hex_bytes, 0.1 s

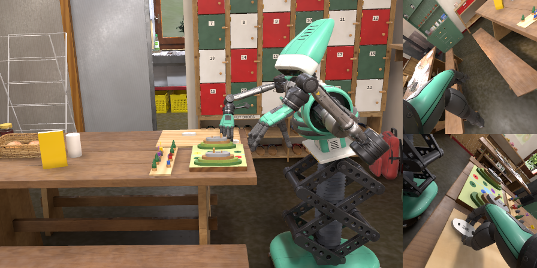R 136 666 2101, -1 100 0, -14 0 -99, 29, tips 15 24 125, 24 68 126, 7 68 126, -10 40 66, -21 39 60. L 205 408 1218, 1 100 0, 100 -1 4, 96, tips 15 12 123, 21 -106 124, 4 -106 125, -13 -107 122, -28 -104 102. Base. Camera 693, -1 29 96, 100 3 0

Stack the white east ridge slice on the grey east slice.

800800800800800800DF98138C07AF7EE7A27E17FA7AA7DB8017FE7E37FE8007F3800800800800800800000800800800800800800800800800800800800800800800800800800
